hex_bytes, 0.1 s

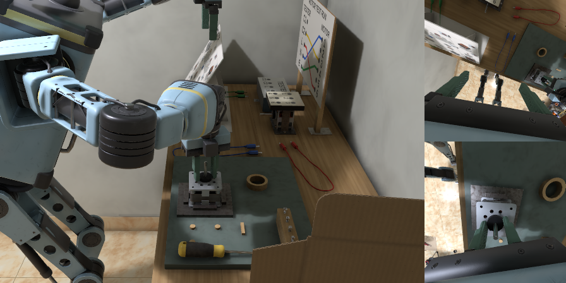R 0 632 975, 1 100 1, 94 -1 33, 34. L 1 358 1318, 0 100 0, 19 0 -98, 110. Base. Camera 734, 1 48 88, 100 -3 0

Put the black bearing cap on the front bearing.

8008008008008008008E9800800800800800800000800800800
